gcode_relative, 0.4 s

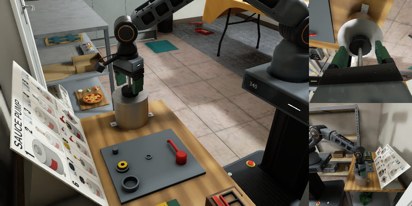R 603 -207 146, 0 0 -100, 31 -95 0, 72. Camera 910 535 577, -40 -74 -54, -87 49 -2

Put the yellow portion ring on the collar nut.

G91 G1 X12.0 Y17.6 Z52.6 A3.8 B-10.9 C0.1 S42.7
